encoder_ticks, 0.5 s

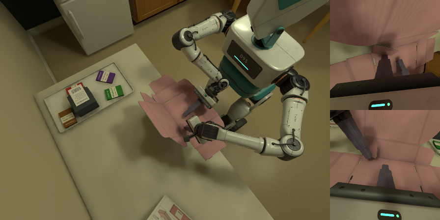R joints 104 -1 -121 121 37 -93 133, 468 12 799, 86 2 -51, 2 -100 -1, 0. L joints 97 37 -97 88 -68 68 -133, 512 82 813, 0 -42 -91, 0 -91 42, 0. Torso joints 209. Base. Camera 794 265 1808, -22 -31 -92, -83 56 1
3231,2040,674,3429,2469,989,3561,0,3149,2468,939,3052,1278,2818,539,0,209,0,0,2048

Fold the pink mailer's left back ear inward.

3221,2046,667,3422,2478,1014,3553,0,3166,2657,966,3235,1342,2785,522,0,209,0,0,2048
